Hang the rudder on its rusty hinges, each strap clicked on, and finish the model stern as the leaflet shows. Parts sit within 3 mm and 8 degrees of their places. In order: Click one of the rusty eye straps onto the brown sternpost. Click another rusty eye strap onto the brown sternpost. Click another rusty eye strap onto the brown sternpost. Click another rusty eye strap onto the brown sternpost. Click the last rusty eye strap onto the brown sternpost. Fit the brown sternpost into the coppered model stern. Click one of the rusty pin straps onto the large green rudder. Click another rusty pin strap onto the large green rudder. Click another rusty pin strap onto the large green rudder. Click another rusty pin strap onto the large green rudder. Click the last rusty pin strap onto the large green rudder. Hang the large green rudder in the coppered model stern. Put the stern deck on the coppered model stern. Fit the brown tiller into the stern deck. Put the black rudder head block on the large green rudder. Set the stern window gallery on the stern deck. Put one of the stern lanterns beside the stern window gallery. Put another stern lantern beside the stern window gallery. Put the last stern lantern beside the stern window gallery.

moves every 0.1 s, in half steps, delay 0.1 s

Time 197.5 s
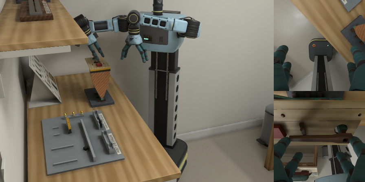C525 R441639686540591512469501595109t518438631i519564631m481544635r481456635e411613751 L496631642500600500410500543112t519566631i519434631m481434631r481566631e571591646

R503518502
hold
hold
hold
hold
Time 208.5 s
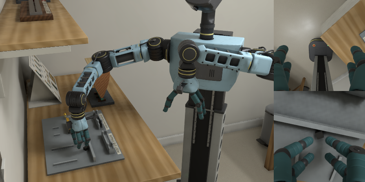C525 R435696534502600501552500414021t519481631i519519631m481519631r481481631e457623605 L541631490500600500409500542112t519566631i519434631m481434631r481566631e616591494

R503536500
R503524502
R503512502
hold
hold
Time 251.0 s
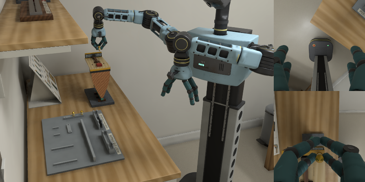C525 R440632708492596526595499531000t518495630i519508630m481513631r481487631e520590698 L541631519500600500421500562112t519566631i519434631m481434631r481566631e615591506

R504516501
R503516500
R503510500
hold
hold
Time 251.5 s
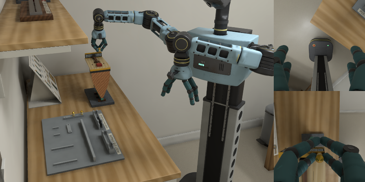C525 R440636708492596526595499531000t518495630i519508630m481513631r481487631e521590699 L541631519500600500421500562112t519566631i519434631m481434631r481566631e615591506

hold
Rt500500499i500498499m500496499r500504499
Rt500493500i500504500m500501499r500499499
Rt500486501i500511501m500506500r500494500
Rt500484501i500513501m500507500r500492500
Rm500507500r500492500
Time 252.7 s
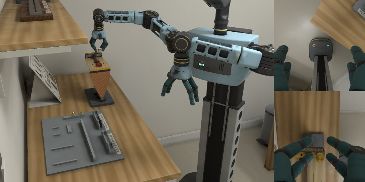C525 R440635708492596526595499531027t519478631i519521631m481521631r481479631e521590699 L541631519500600500421500562112t519566631i519434631m481434631r481566631e615591506

R501446483502492501500e485496493
R492446458503482500500
R479456426504472501500
R463474401504462501500
R452492386503456502500
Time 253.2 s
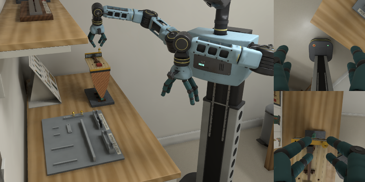C525 R438626702490596527592499539027t519478631i519521631m481521631r481479631e519589697 L541631519500600500421500562112t519566631i519434631m481434631r481566631e615591506

R442506386503454502500
R436520390502452504500
R446522410502460504500
R469516445
hold
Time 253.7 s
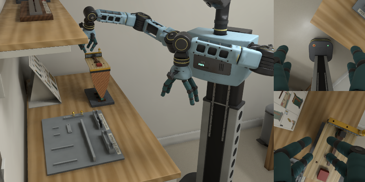C525 R425628678480595525574498568027t519478631i519521631m481521631r481479631e508592690 L541631519500600500421500562112t519566631i519434631m481434631r481566631e615591506

R501498496
hold
hold
Re494512498
Re493524499
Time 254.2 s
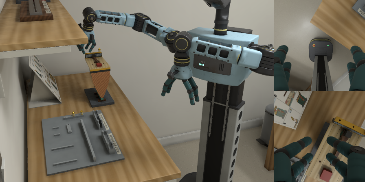C525 R424628677478595524572499569027t519478631i519521631m481521631r481479631e506592689 L541631519500600500421500562112t519566631i519434631m481434631r481566631e615591506

Re488538499
Re487544497
Re482544494
Re482540491
Re486536492
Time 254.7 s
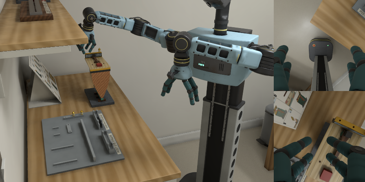C525 R424628677478595523572499569027t519478631i519521631m481521631r481479631e505599690 L541631519500600500421500562112t519566631i519434631m481434631r481566631e615591506

Re485532491
Re485530491
Re489528491
hold
hold
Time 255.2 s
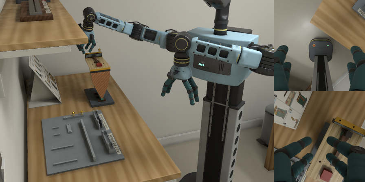C525 R424628677478595524572499569027t519478631i519521631m481521631r481479631e502606688 L541631519500600500421500562112t519566631i519434631m481434631r481566631e615591506

R503498500
hold
hold
R499500494500496500500
R483514466502484501500
R463532433500470503500
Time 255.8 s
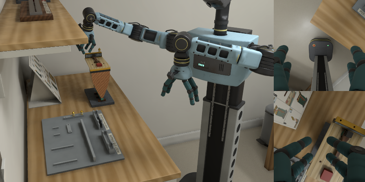C525 R424628676478595524572499570027t519478631i519521631m481521631r481479631e502607687 L541631519500600500421500562112t519566631i519434631m481434631r481566631e615591506

R452548409502460504500
R450558398502454504500
R454564396501452506500
R461568396501452506500
R471572397501452506500
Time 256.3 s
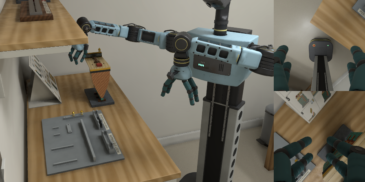C525 R413640657470594518548499588027t519478631i519521631m481521631r481479631e497607681 L541631519500600500421500562112t519566631i519434631m481434631r481566631e615591507

R477578396501452506500
R484584397498452506500
R489586400498452506500
R497590404498452506500
R500592406498452506500
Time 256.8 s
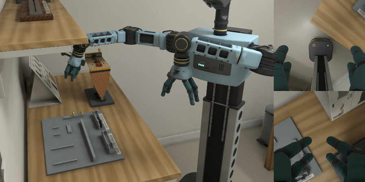C525 R407657636463593507516499599027t519478631i519521631m481521631r481479631e492608675 L541631519500600500421500562112t519566631i519434631m481434631r481566631e615591506

R504596410498452506500e482510468
R508598415498452506500e482512468
R511598420498454506500e483512466
R514594430496458505500e484516465
R512576446498466503500
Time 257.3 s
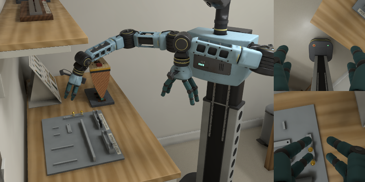C525 R407675619460591495486499599027t519478631i519521631m481521631r481479631e489610669 L541631519500600500421500562112t519566631i519434631m481434631r481566631e615591506

R510556465498474503500
R508532481
R506514492499492502500
hold
hold
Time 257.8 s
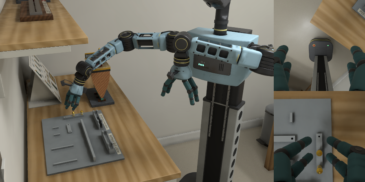C525 R409687611460591487469500595027t519478631i519521631m481521631r481479631e487613665 L541631519500600500421500562112t519566631i519434631m481434631r481566631e615591506

hold
R501510498
R500524500
R500538500
R502542501
R504540501
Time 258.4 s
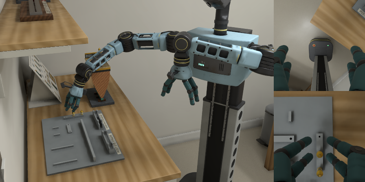C525 R408691611460591487468500595027t519478631i519521631m481521631r481479631e487614663 L541631519500600500421500562112t519566631i519434631m481434631r481566631e615591506

R504534501
R504522501
hold
hold
hold
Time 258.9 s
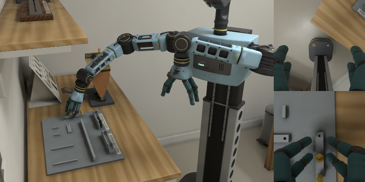C525 R408697611460591487468500595027t519478631i519521631m481521631r481479631e486616661 L541631519500600500421500562112t519566631i519434631m481434631r481566631e615591506

hold
Rt500505500i500495500m500496500r500505500
hold
Rt500505500i500495500m500496500
Rt500505500i500494500m500496500r500505500
Rt500505500i500495500m500496500r500505500
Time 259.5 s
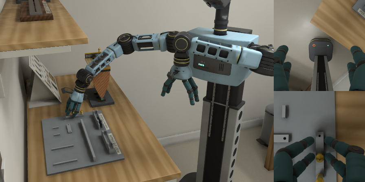C525 R408698611460591487468500595017t519484631i519517631m481518631r481484631e486616661 L541631519500600500421500562112t519566631i519434631m481434631r481566631e615591506

Rt500505500i500495500m500496500r500505500
Rt500505500i500494500m500496500r500505500
Rt500505500i500495500m500501500r500499500
Rt500505500i500494500m500501500r500499500
Rt500505500i500494500
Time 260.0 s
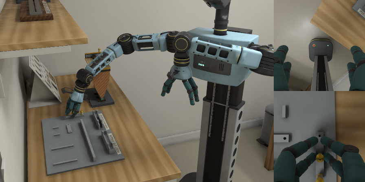C525 R408697611460591487468500595002t518491631i519509631m481515631r481487631e486616661 L541631519500600500421500562112t519566631i519434631m481434631r481566631e615591506

Rt500502499i500495498m500494498r500507498
Rt500509495i500485492m500482493r500519493
R504490501t500511494i500482490m500479492r500521491
R504478501t500505498i500493497m500490497r500510497
R503460502t500502499i500497498m500494498r500506498
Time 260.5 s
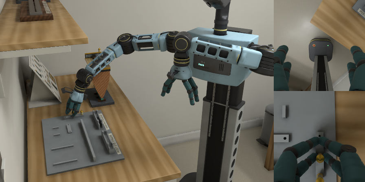C525 R408697611460591487468500595000t518494630i519505630m481513631r481489631e486616661 L541631519500600500421500562112t519566631i519434631m481434631r481566631e615591506

R502442504t500501499m500494498
R504426521i500497498
R506416545500502500500
R506408571500508500500
R507404589500514500500
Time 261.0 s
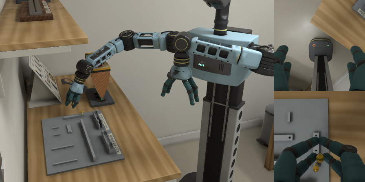C525 R409684615459591487469500595000t518493630i519506630m481514631r481488632e488612667 L541631519500600500421500562112t519566631i519434631m481434631r481566631e615591506

R508404597500520500500
R507402599501522498500
R504402599500524497500
R503402601500524497500
R503404601500526500500
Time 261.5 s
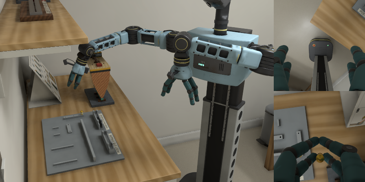C525 R409664635458591493483500599000t518493630i519506630m481514631r481488632e496608680 L541631519500600500421500562112t519566631i519434631m481434631r481566631e615591506

R504404602500526500500
R507406605500526500500e522500527
R510408607501524498500e520502523
R514412609503524500500e520504520
R517416612503524500500e518502519
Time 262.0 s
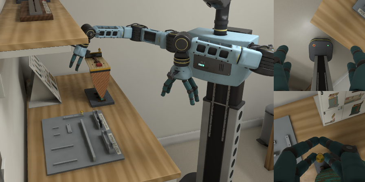C525 R410645656458591500500501600000t518493630i519506630m481514631r481488632e502607688 L541631519500600500421500562112t519566631i519434631m481434631r481566631e615591506

R523422614500526500500
R529428616500526500500
R539438619500526500500
R547448622503526500500
R553466620503524500500e541506532
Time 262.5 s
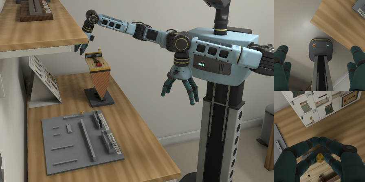C525 R416630680458591507518501598000t518493630i519506630m481514631r481488632e508607693 L541631519500600500421500562112t519566631i519434631m481434631r481566631e615591506

R561484614501520498500i500497499e550510534
R560500595e554516532
R552510571500508500500
R537512544
hold
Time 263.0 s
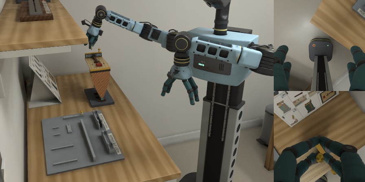C525 R427628701459591512529500596000t518493630i519506631m481514631r481488632e518609700 L541631519500600500421500562112t519566631i519434631m481434631r481566631e615591506

R509504507
hold
hold
hold
R503504502501500498500
R504508501
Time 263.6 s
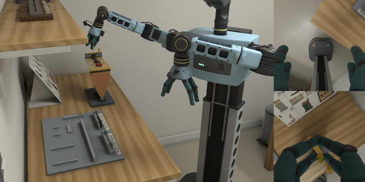C525 R428629702460591512529500596000t518493630i519506631m481514631r481488632e520610701 L541631519500600500421500562112t519566631i519434631m481434631r481566631e615591506

R503512500
R503512500
hold
hold
hold
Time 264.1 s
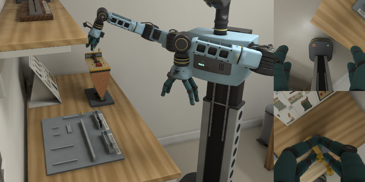C525 R428631702460591513529499596000t518493630i519506631m481514631r481488632e521610701 L541631519500600500421500562112t519566631i519434631m481434631r481566631e615591506

hold
R503504500
R504512498
R504516498
R503516500
R504510501
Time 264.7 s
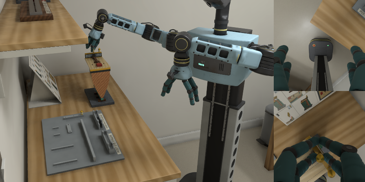C525 R428634702460591513529499596000t518493630i519506631m481514631r481488632e521610701 L541631519500600500421500562112t519566631i519434631m481434631r481566631e615591506

hold
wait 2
Rt500501500i500498499m500495498r500506498
Rt500494501i500505500m500500499r500500499
Rt500487501i500513501m500505500r500493500
Rt500486501i500515501m500507500r500491500
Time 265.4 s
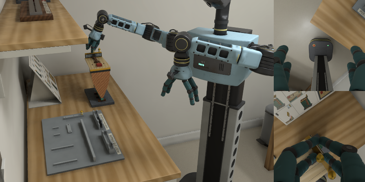C525 R428635702460591513529499596000t518492631i519507630m481515631r481488632e522611702 L541631519500600500421500562112t519566631i519434631m481434631r481566631e615591506

Rt500490500r500491499
Rt500496500i500506500r500495500
hold
hold
R503490500
R503476500
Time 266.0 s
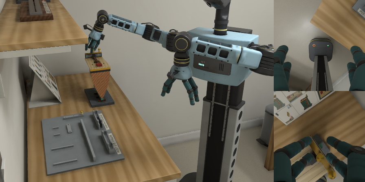C525 R428635702460591513529499596026t519479631i519521631m481521631r481479631e522611702 L541631519500600500421500562112t519566631i519434631m481434631r481566631e615591506

R501458496
R499444489
R489440466e462488481
R478448434e449488471
R465468405e443490463
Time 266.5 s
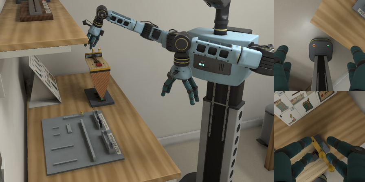C525 R427627700460591512529500596027t519479631i519521631m481521631r481479631e519608700 L541631519500600500421500562112t519566631i519434631m481434631r481566631e615591506

R459494387e444490461
R458520381e448496462
R461542384
R465556389499498502500
R468566394
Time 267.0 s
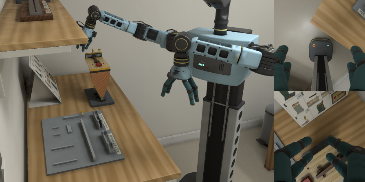C525 R419625681461591513529499596027t519479631i519521631m481521631r481479631e507607693 L541631519500600500421500562112t519566631i519434631m481434631r481566631e615591506

R471574397
R475580399
R479584400499500502500
R485588402
R492588403
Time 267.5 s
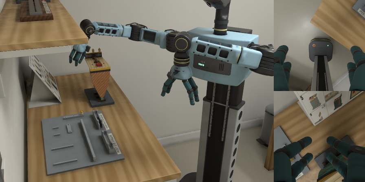C525 R412640658460591513529499596027t519479631i519521631m481521631r481479631e500606685 L541631519500600500421500562112t519566631i519434631m481434631r481566631e615591506

R501590404
R508590405
R520592406
R527594410
R534596415
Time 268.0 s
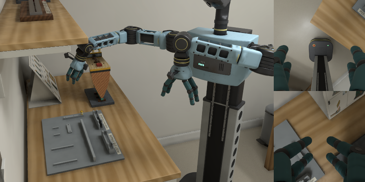C525 R410659638460591513529499596027t519479631i519521631m481521631r481479631e493608676 L541631519500600500421500562112t519566631i519434631m481434631r481566631e615591506

R537596423
R540594430
R536582444499498502500
R530564458
R521542476
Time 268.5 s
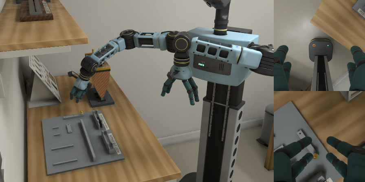C525 R416679621460591513529499596027t519479631i519521631m481521631r481479631e489612668 L541631519500600500421500562112t519566631i519434631m481434631r481566631e615591506

hold
R506506495
R504500498
hold
hold
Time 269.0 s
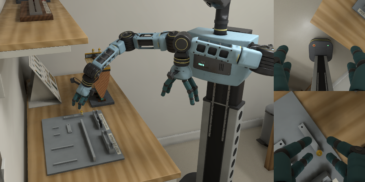C525 R419687616459590512528500596027t519479631i519521631m481521631r481479631e488613667 L541631519500600500421500562112t519566631i519434631m481434631r481566631e615591506

R502512501
R502526501498502499500
R502538501
R502542501
R502542501
R503536500
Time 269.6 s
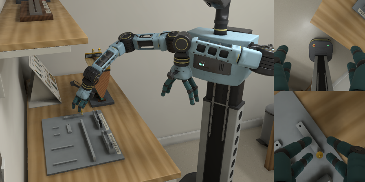C525 R419692617460591512529500596027t519479631i519521631m481521631r481479631e487615665 L541631519500600500421500562112t519566631i519434631m481434631r481566631e615591506

R503522502
R504510501
Re498496496
hold
hold
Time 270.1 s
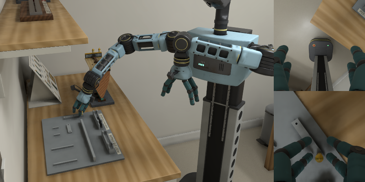C525 R419698617460591512529500596027t519479631i519521631m481521631r481479631e487616663 L541631519500600500421500562112t519566631i519434631m481434631r481566631e615591506

hold
hold
hold
Rt500506500i500494500m500495500r500506500
hold
Rt500506500m500495500r500506500
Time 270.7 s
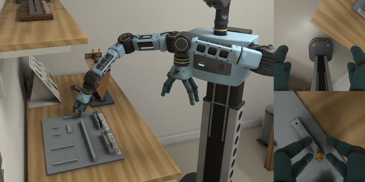C525 R419698617460591512529500596022t519481631i519519631m481520631r481481631e487616663 L541631519500600500421500562112t519566631i519434631m481434631r481566631e615591506

Rt500506500i500494500m500495500r500506500
Rt500506500i500494500m500495500r500506500
Rt500506500m500495500r500506500
Rt500506500i500494500m500497500r500501500
Rt500506500i500494500m500500499r500501499
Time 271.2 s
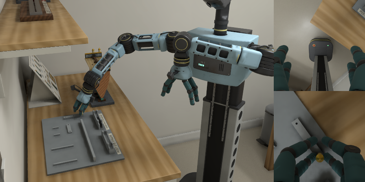C525 R419698617460591512529500596005t518490631i519511631m481514632r481487632e487616663 L541631519500600500421500562112t519566631i519434631m481434631r481566631e615591506

Rt500505500i500494500m500500499
Rt500502499i500497499m500495499r500506498
R503490500t500508495i500488493m500484494r500516493
R503478500t500502498i500496497m500492498r500508498
R502460501r500507498
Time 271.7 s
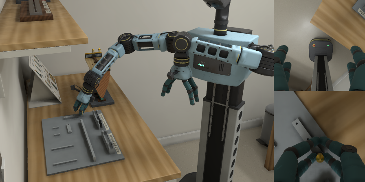C525 R419697617460591512529500596000t518494631i519507631m481514631r481488631e487616663 L541631519500600500421500562112t519566631i519434631m481434631r481566631e615591506

R501442506m500494498
R495426519
R485414542
R477406566
R470400581
